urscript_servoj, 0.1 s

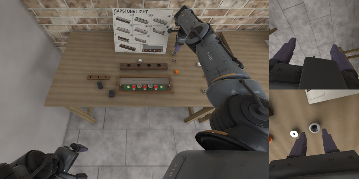R joints 80 59 -134 17 -62 46 -148, 371 -794 912, 0 0 -100, 51 -86 0, 41. L joints 140 21 -132 134 -45 21 -155, 340 121 1077, 0 0 -100, 20 -98 0, 94. Torso joints 454. Base. Head -52 63. Camera 199 -50 1567, 28 -36 -89, -79 -62 0
servoj([1.3963, 1.0256, -2.3322, 0.3003, -1.0881, 0.8070, -2.5800]) # right
rq_move(145) # right
servoj([2.4516, 0.3693, -2.3042, 2.3424, -0.7832, 0.3732, -2.7004]) # left
rq_move(0) # left
set_torso([0.454])
set_base([0.000, 0.000, 0.0000])
set_head([-0.9058, 1.1001])

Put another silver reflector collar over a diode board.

servoj([1.3767, 1.0183, -2.3049, 0.2785, -1.0977, 0.7998, -2.4754]) # right
set_head([-0.9037, 1.1001])
